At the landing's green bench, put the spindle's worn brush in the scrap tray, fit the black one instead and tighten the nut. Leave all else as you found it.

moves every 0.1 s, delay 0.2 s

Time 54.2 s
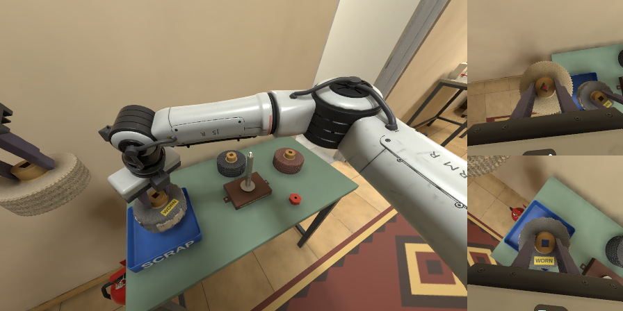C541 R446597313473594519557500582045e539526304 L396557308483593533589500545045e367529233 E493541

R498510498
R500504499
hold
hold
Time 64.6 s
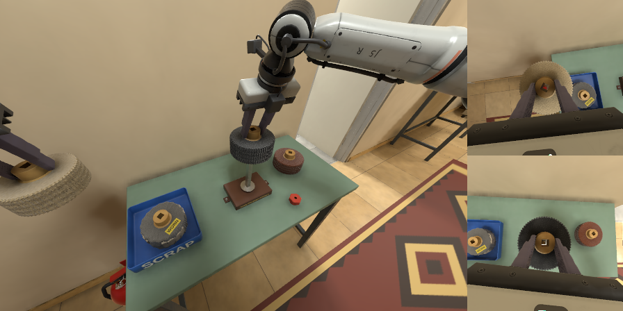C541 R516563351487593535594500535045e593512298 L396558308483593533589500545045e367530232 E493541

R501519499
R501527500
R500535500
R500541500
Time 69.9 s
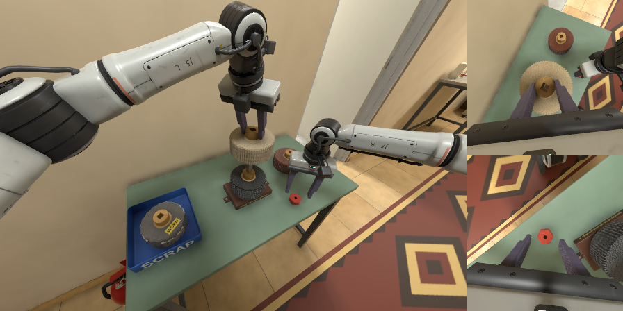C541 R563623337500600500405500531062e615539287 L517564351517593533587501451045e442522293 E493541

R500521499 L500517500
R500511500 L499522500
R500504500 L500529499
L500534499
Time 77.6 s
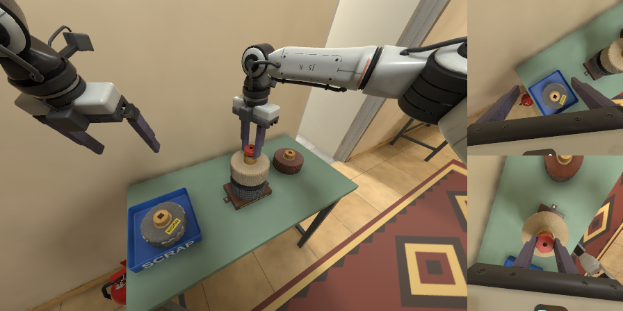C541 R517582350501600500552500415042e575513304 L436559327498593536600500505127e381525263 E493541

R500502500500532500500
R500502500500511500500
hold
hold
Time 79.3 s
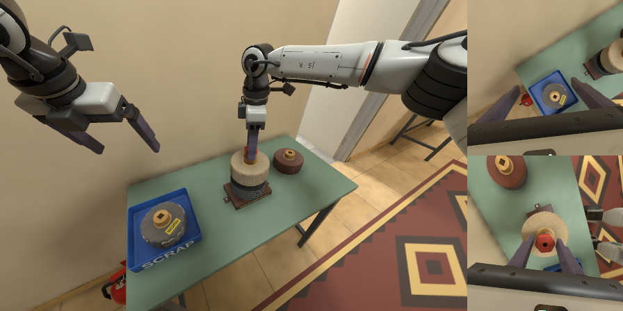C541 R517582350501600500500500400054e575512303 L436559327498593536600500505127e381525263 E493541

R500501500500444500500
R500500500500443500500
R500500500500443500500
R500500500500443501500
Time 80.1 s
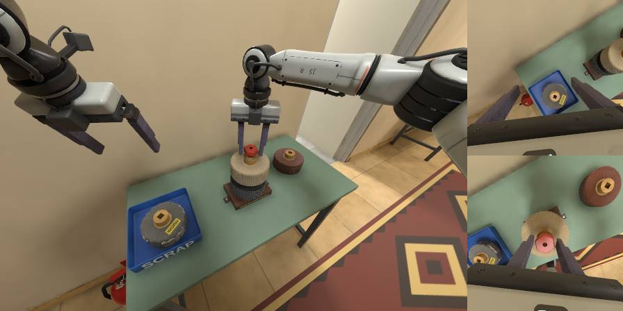C541 R517582350500600500599500511054e577517305 L436559327498593536600500505127e381525263 E493541

R500500500500443500500
R500499500500443500500
R500500500500443500500
R500500500500443500500
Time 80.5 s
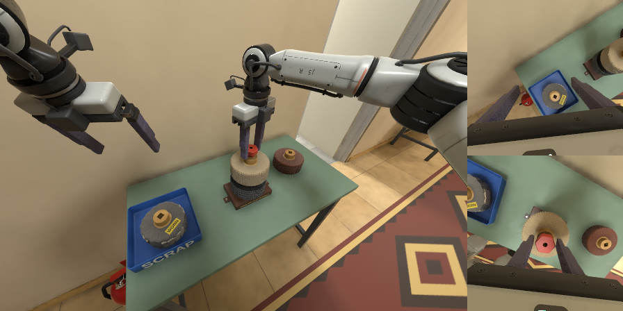C541 R517582350500600500564500577054e576518305 L436559327498593536600500505127e381525263 E493541

R500500500500443500500
R500500500500443501500
R500500500500443500500
R500500500500443500500
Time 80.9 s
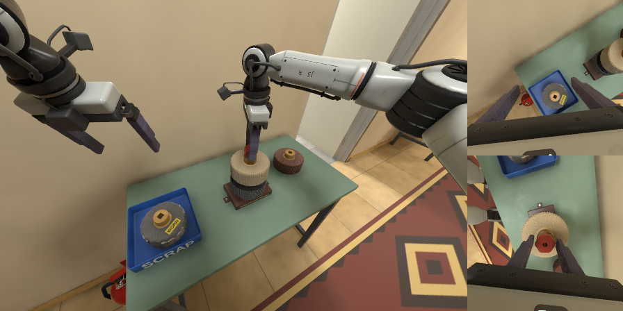C541 R517582350500600500483500598054e576520305 L436559327498593536600500505127e381525263 E493541

R500500500500443500500e500500500
R500500500500443500500
R500500500500443500500
R500500500500443500500
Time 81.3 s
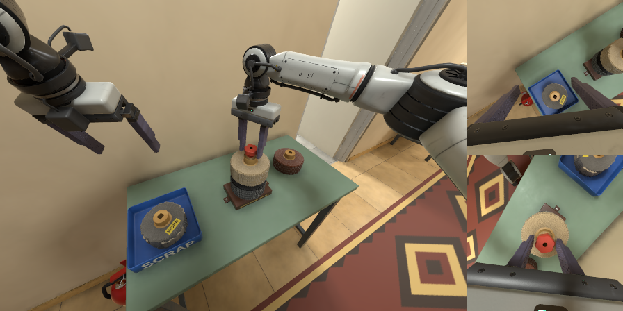C541 R517582350500600500409500540054e577522305 L436559327498593536600500505127e381525263 E493541

R500500500500443500500
R500500501500452500460
R500500500500474500460
R500500500500492500460
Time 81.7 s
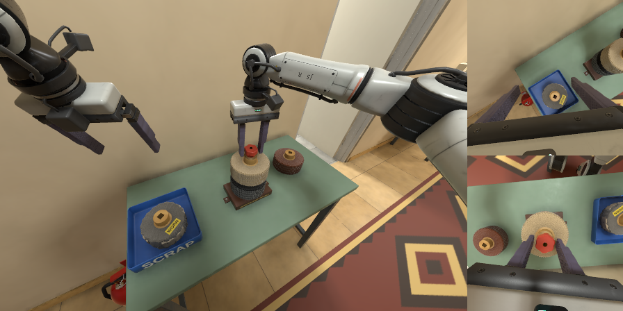C541 R517582350500600500405500468054e576523306 L436559327498593536600501505127e381525263 E493541

hold
R500500500
R500500500500500499490
R500500500500509500490
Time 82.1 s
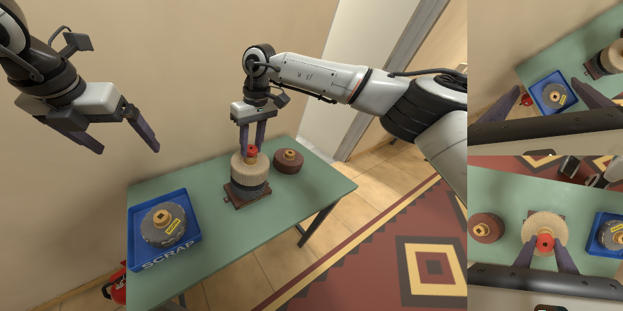C541 R517582351500600500411500454043e576524306 L436559327498593536600500505127e381525263 E493541

R500500500500532500490
R500500500500550499500
R500500500500556500500
R500500500500557500500e501495499
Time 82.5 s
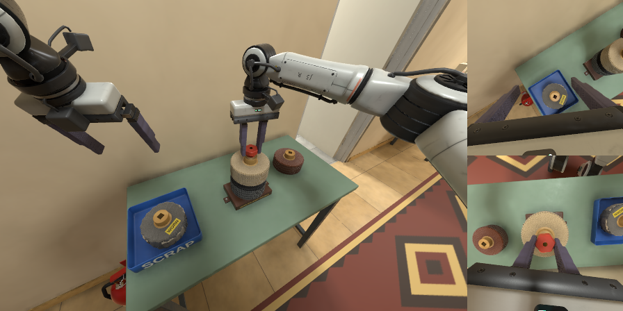C541 R517582351500600500401500485042e576523306 L436559327498593536600500505127e381525263 E493541

R500500500500557500500
R500500500500557500500
R499500500500558500500
R499500500500558500500
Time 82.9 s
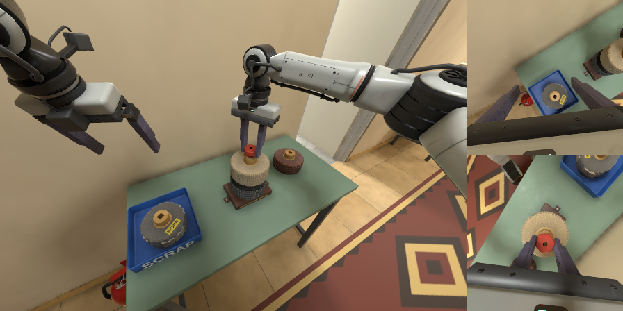C541 R517582350500600500432500573042e577522305 L436559327498593536600501505127e381525263 E493541

R499500500499557500500
R499500500499557500500e498493499
R499500500499557500500
R499500501499557500500
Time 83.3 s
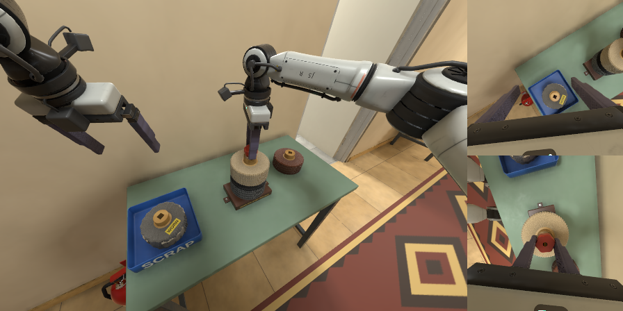C541 R517582350500600500513500599042e577520305 L436559327498593536600501505127e381525263 E493541

R499500501500558500500
R499500501500558500500
R499500501500557500500
R499500501500557500500
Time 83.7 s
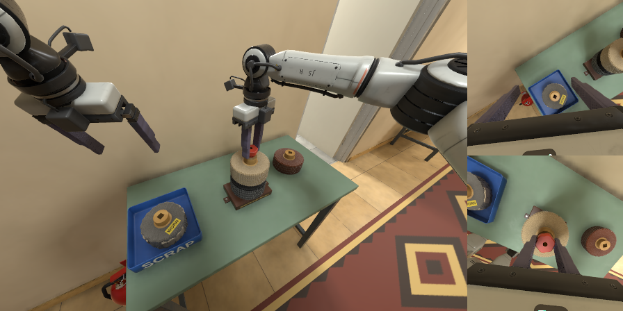C541 R517582350500600501578500563042e577518305 L436559327498593536600501505127e381525263 E493541

R499500501500557500500
R500500501500557500500
R500500501500558500500e498492498
R500500501500558500500
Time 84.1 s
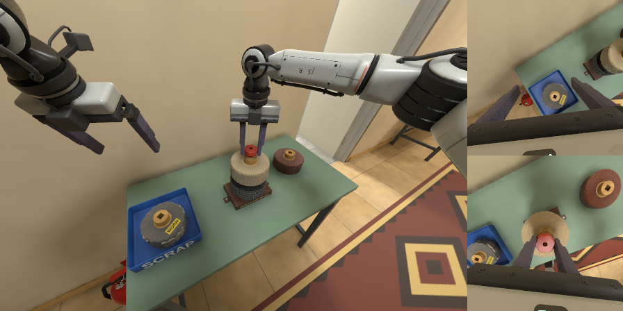C541 R517582350500600500598500481042e576517305 L436559327498593536600501505127e381525263 E493541

R500500501500557500500
R500500501500557500500
R500500501500558500500
R500500501500549500500
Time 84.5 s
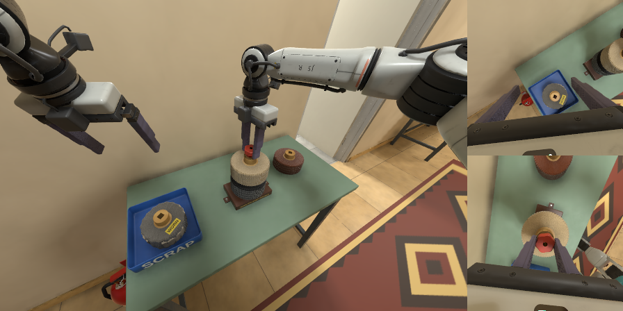C541 R516582350501600500539500408042e575513304 L436559327498593536600501505127e381525263 E493541

R501500501500526500500
hold
hold
R501500501500500500512
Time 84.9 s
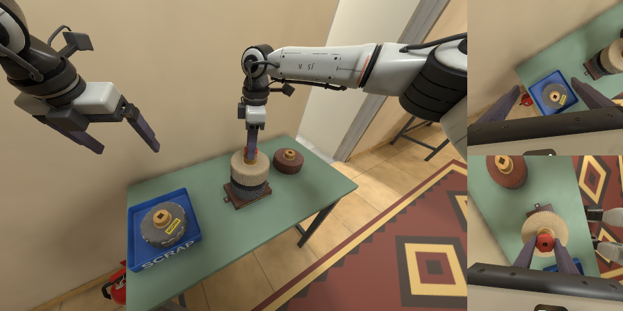C541 R517582350500600500495500400042e575512303 L436559327498593536600500505127e381525263 E493541

hold
hold
hold
R500500499500498500500
R499500499500480500500
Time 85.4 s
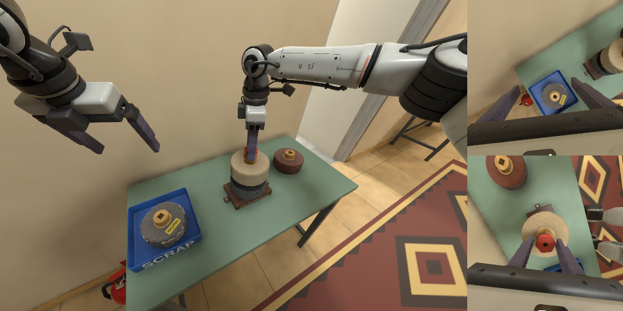C541 R517582351500600500494500400054e575512303 L436559327498593536600501505127e381525263 E493541

R499500500500457500500
R500500500500446500500
R501500500500443500500
R500500500500443500500
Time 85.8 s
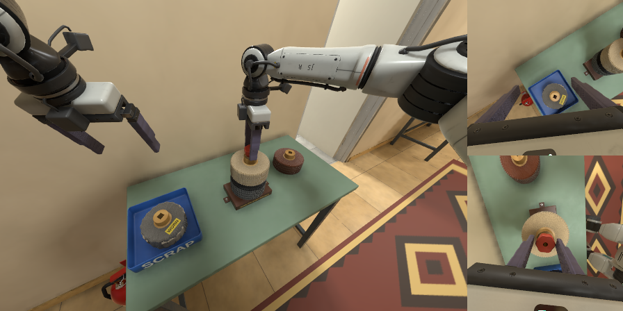C541 R516582351500600500536500407054e575514304 L436559327498593536600500505127e381525263 E493541

R499500500500443500500e500503501
R500501500500443500500
R500501500500443500500
R500500500500443500500
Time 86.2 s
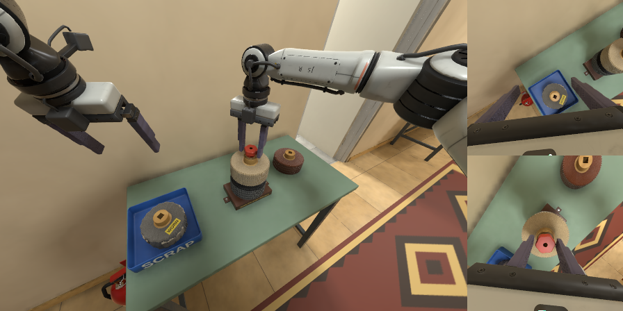C541 R517582351500600500595500468054e576516304 L436559327498593536600500505127e381525263 E493541

R500499500500443501500
R500500500500443500500
R500500500500443500500
R500500500500442500500
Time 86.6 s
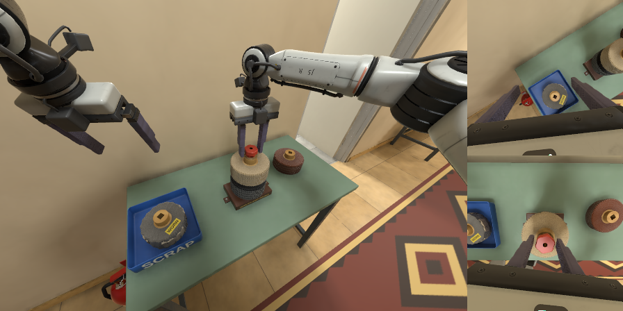C541 R517582351500600500586500552054e577519305 L436559327498593536600500505127e381525263 E493541

R500500500500443500500e500501500
R500501500500443500500
R500500500500443500500
R500500500500443500500
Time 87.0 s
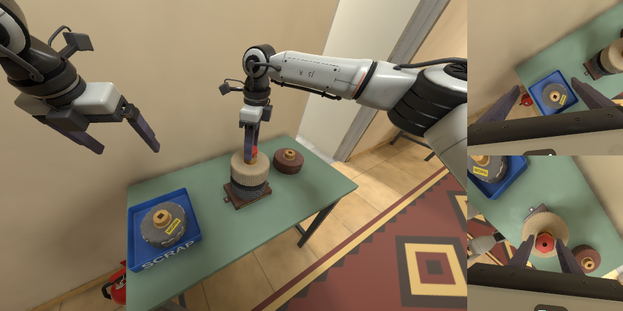C541 R516582350500600500515500599054e576520305 L436559327498593536600501505127e381525263 E493541

R500500500500443500500
R500500500500443500500
R500500500500443500500
R500500500500443500500
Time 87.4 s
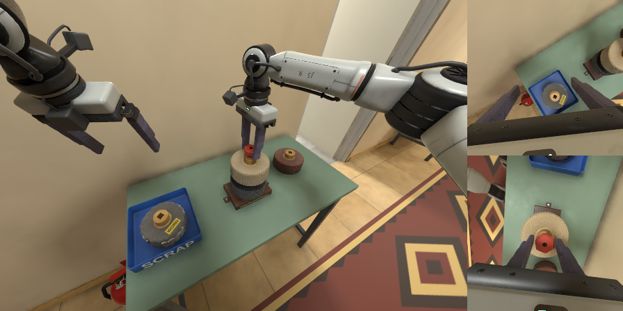C541 R517582350500600500443500582054e577521305 L436559327498593536600500505127e381525263 E493541

R500500500500443500500
R500500500500442500500
R500500500500444499460e498498500
R500500500500463499460
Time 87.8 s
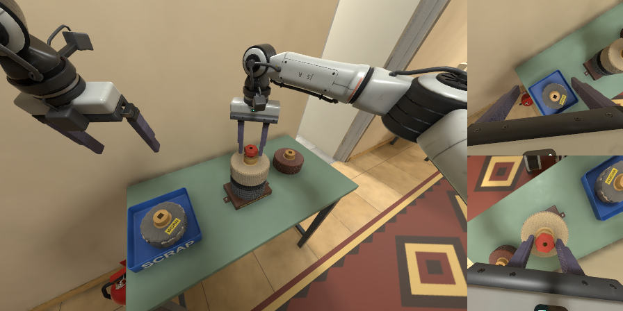C541 R517582351499600500400500509054e577523306 L436559327498593536600500505127e381525263 E493541

R500500500500485500460
hold
hold
R500500500500501500490
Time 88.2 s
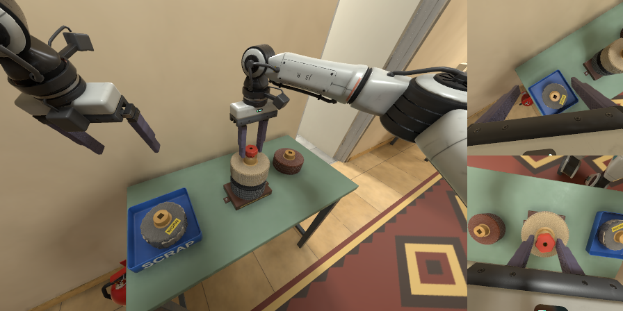C541 R517582351500600500411500454046e576523306 L436559327498593536600500505127e381525263 E493541

R500500500500502500490
R500500500500520500490
R500500500500543500500
R500500500500554500500
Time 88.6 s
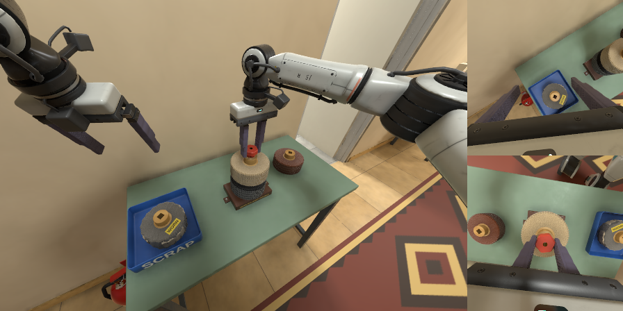C541 R517582350500600500409500459042e576523306 L436559327498593536600500505127e381525263 E493541

R500500500500556500500
R500500500500557500500
R500500500500558500500
R499500500500558500500
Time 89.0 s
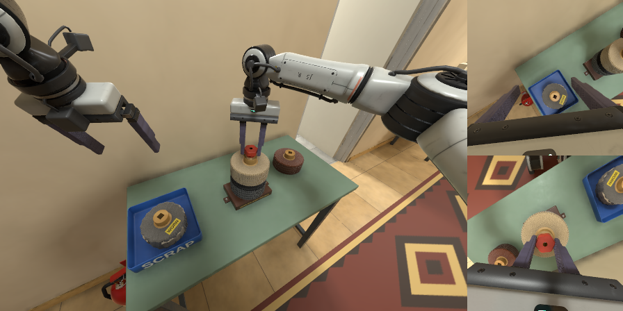C541 R517582351500600500407500538042e576522306 L436559327498593536600501505127e381525263 E493541

R499500500500557500500
R499500500500557500500e498494500
R499500500500557500500
R499500500500557500500
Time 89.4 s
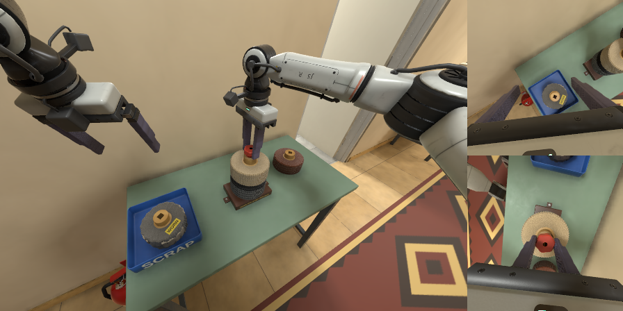C541 R517583350500600500470500595042e577521305 L436559327498593536600501505127e381525263 E493541

R499500501500557500500
R499500501500557500500
R499500501500558500500
R499500501500558500500
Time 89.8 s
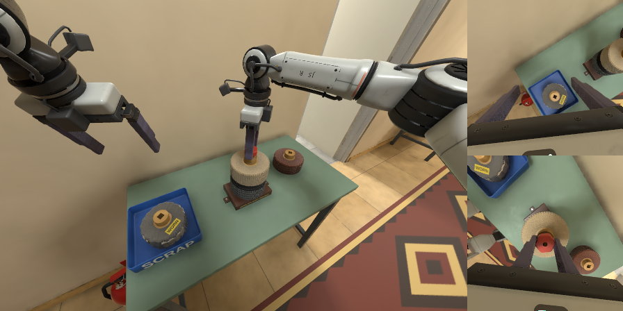C541 R517583350500600500553500585042e577519305 L436559327498593536600501505127e381525263 E493541

R499500501500557500500e498491498
R499500501500557500500
R500500501500558500500
R500500501500558500500
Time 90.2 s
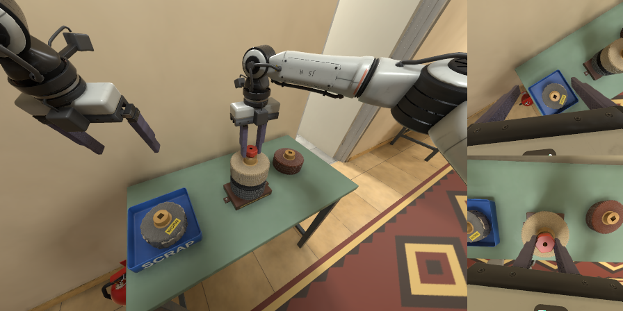C541 R517583350500600501597500524042e576517305 L436559327498593536600501505127e381525263 E493541

R500500501500557500500
R500500501500557500500
R500500501500557500500
R500500501500557500500
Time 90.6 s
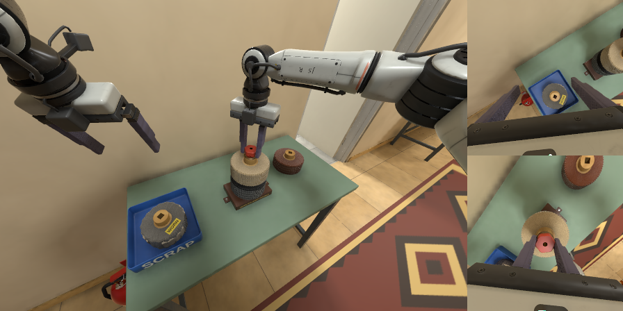C541 R517583350500600500574500433042e576515304 L436559327498593536600500505127e381525263 E493541

R500500501500556500500
R500500501500538500500
R500500501500515500500
hold
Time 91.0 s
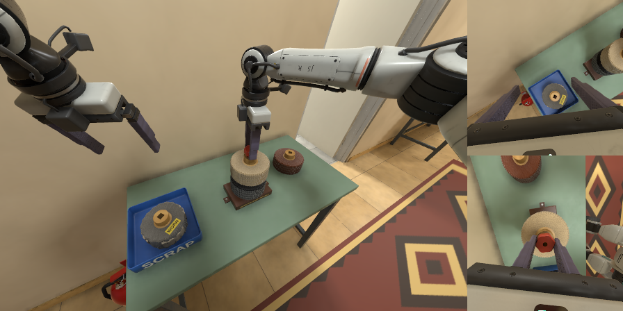C541 R516583350501600500501500400042e575513304 L436559327498593536600501505127e381525263 E493541

hold
R501500501500500500512
hold
hold
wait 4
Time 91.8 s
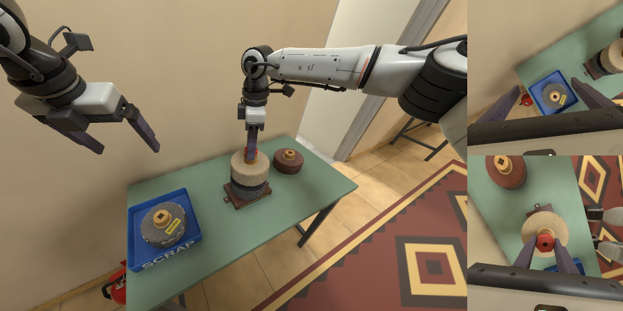C541 R517583350501600500494500400042e575513304 L436559327498593536600500505127e381525263 E493541

R500500500
R500500499500490500500
R500500499500468500500
R500500500500450500500
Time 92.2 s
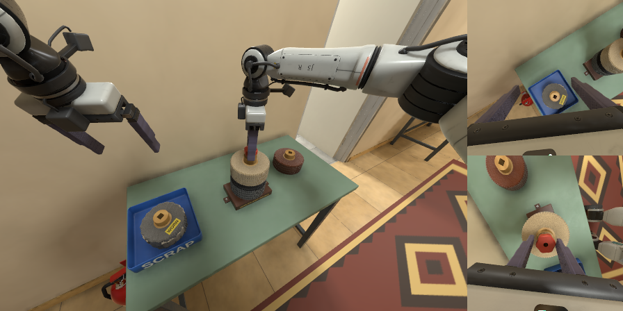C541 R517583351501600500496500400054e575513304 L436559327498593536600500505127e381525263 E493541

R500500500500444500500
R500500500500443500500
R500500500500443500500e500502501
R500501500500443500500
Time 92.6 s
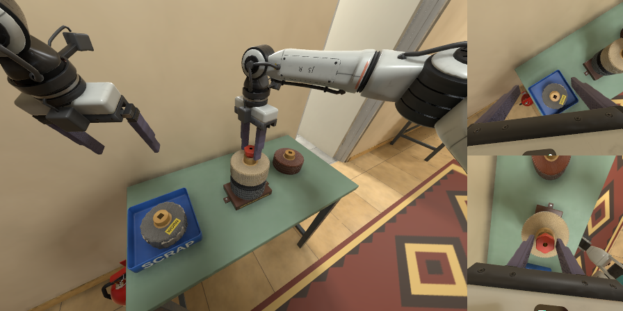C541 R517583351500600501572500431054e576516304 L436559327498593536600500505127e381525263 E493541

R499500500500442500500
R500500500500442500500
R500500500500443500500
R500500500500443500500
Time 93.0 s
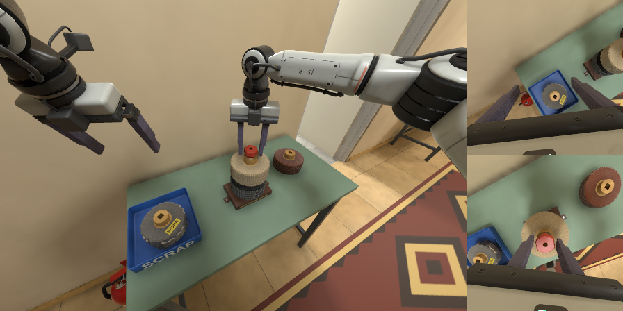C541 R517583350500600500600500500054e576517304 L436559327498593536600500505127e381525263 E493541

R500500500500443500500
R500500500500443500500
R500500500500443500500
R500500500500443500500
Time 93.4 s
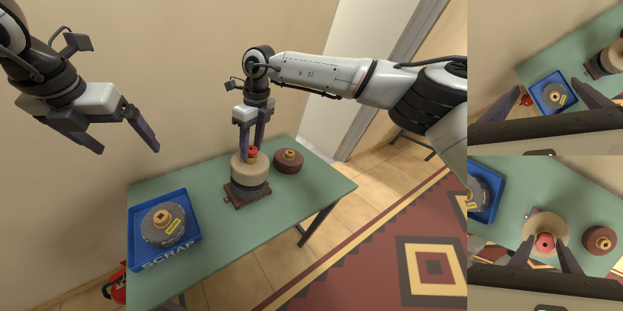C541 R516583350500600500555500583054e577520305 L436559327498593536600500505127e381525263 E493541

R500500500499443500500
R501500500500443500500e500499500
R500500500500443500500
R500500500500443500500
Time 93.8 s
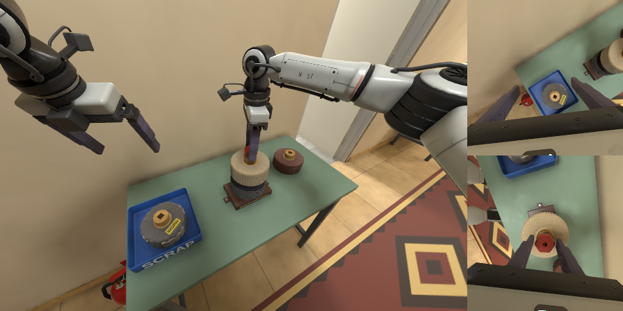C541 R517583350500600500472500596054e577521305 L436559327498593536600500505127e381525263 E493541

R500500500500443500500
R500500500500443500500
R500500500500443500500
R500500500500443500500
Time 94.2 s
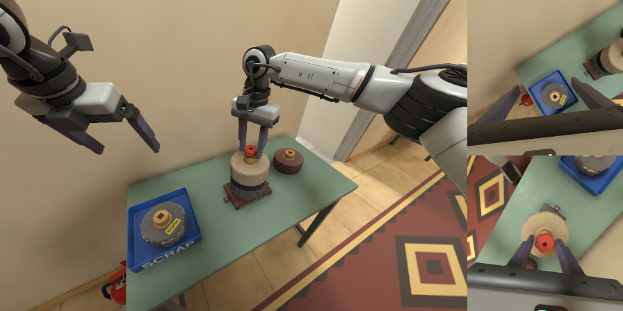C541 R517583350500600500409500540054e577522306 L436559327498593536600500505127e381525263 E493541

R500500500500443500500
R500500500500452500460
R500501500500474500460
R500500500500492500460
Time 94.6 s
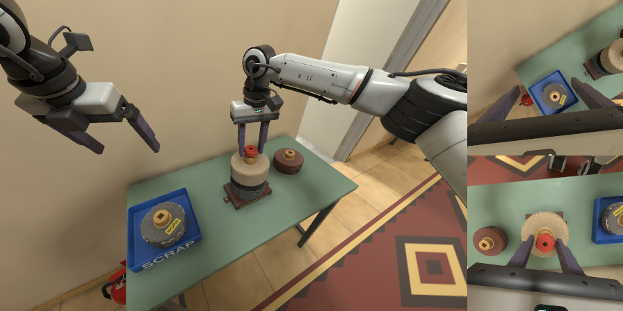C541 R517583350500600500408500461054e576524306 L436559327498593536600500505127e381525263 E493541

hold
hold
hold
hold
hold
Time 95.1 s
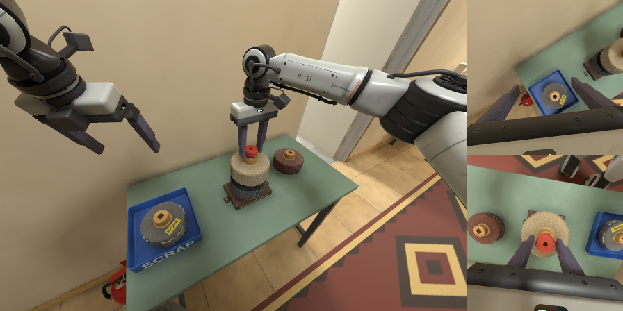C541 R517583350500600500411500454054e576524306 L436559327498593536600500505127e381525263 E493541

R500500500500500500490
R500500500500500500490
R500500500500509500490
R500500500500532499500
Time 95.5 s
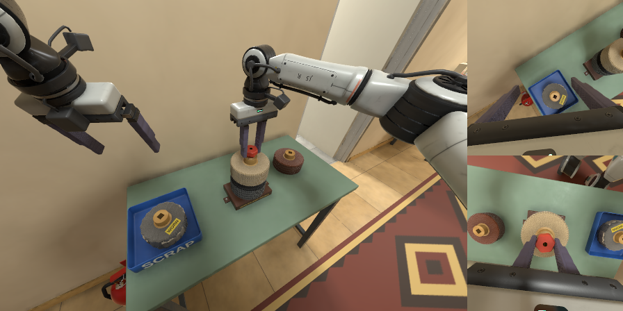C541 R517583350500600500411500454043e576524306 L436559327498593536600500505127e381525263 E493541

R500500500500550500500
R500500500500556500500e501495499
R500500500500557499500
R500500500500557499500
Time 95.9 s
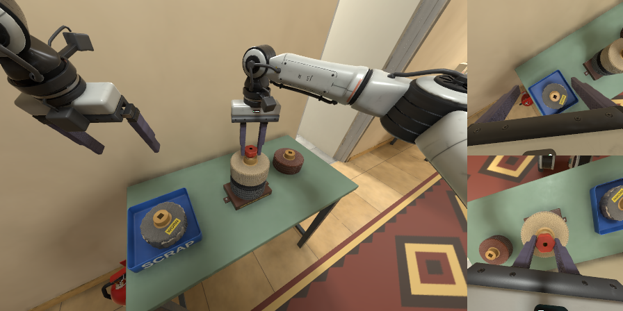C541 R517583350500600500401500517043e577523306 L436559327498593536600501505127e381525263 E493541

R500500500500557500500
R500500500499557500500
R499500500499558500500
R499500500499558500500
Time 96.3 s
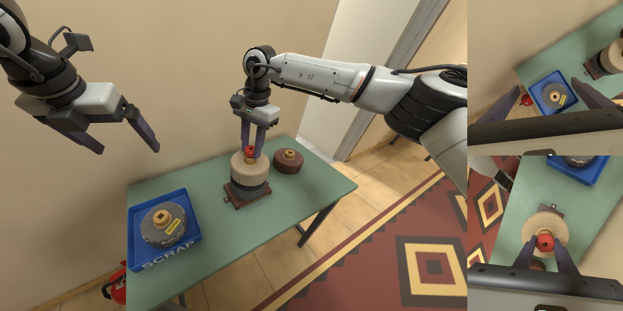C541 R517583350499600500440500580043e577522305 L436559327498593536600501505127e381525263 E493541

R499500500499557500500e498493499
R499500501499557500500
R499500501499557500500
R499500501499557500500
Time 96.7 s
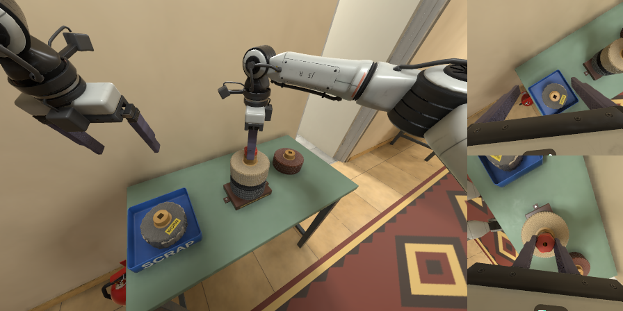C541 R517583350500600501534500594043e577519305 L436559327498593536600501505127e381525263 E493541

R499500501499558500500
R499500501500558500500
R499500501500557501500
R500500501500557501500
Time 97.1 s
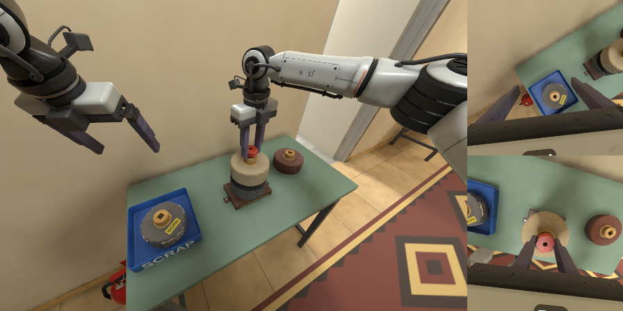C541 R517583350500600501594499534043e576518305 L436559327498593536600501505127e381525263 E493541

R500500501500558501500
R500500501500558501500
R500500501500557500500e498492498
R500500501500557500500
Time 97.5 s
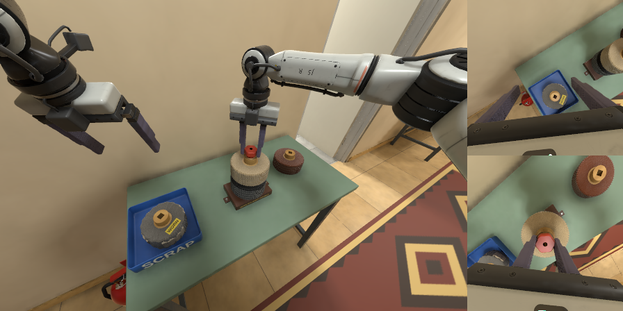C541 R517583350501600500592500460043e576517305 L436559327498593536600500505127e381525263 E493541

R500500501500557500500
R500500501500557500500
R500500501500549500500
R500500501500526500500
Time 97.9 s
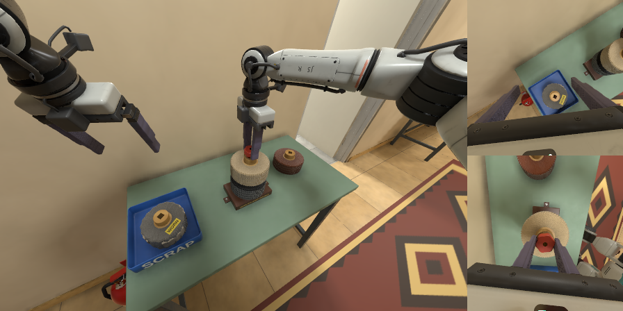C541 R517583350501600500518500402043e575513304 L436559327498593536600501505127e381525263 E493541

R500500501500507500500
hold
hold
R500500501500500500512
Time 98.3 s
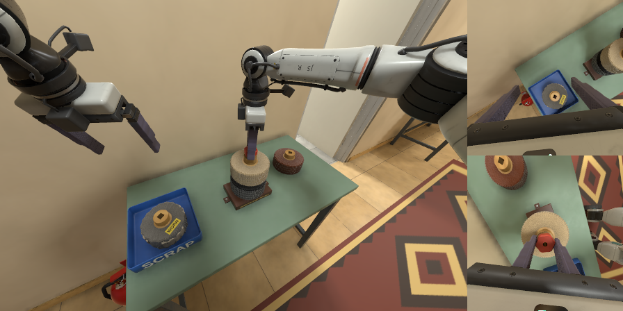C541 R517583350500600500495500400043e575513304 L436559327498593536600501505127e381525263 E493541

hold
hold
hold
R500501499500490500500
R500500499500468500500
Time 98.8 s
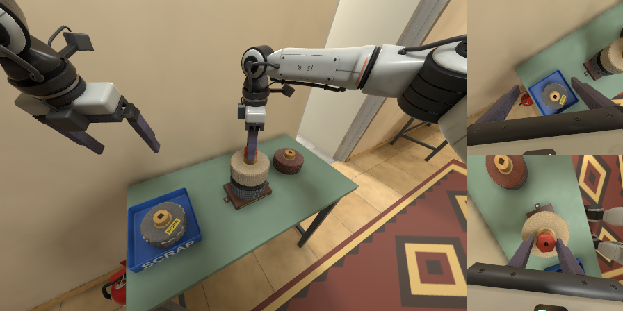C541 R517583351500600500494500400055e575513304 L436559327498593536600500505127e381525263 E493541

R501500500500450500500
R501500500500444500500
R500500500500443500500
R499500500500443500500
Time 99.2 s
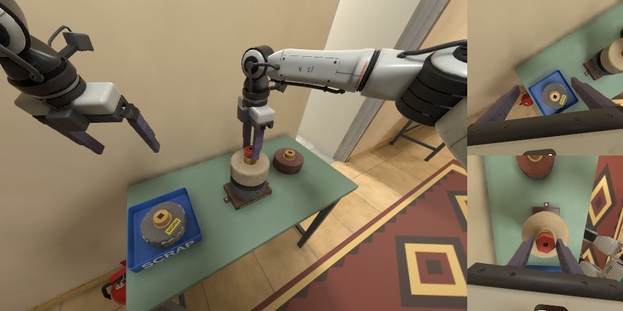C541 R517583351500600500556500417055e576515304 L436559327498593536600500505127e381525263 E493541

R500501500500443500500
R500500500500443500500
R500500500500443501500e502501500
R500500500500443501500
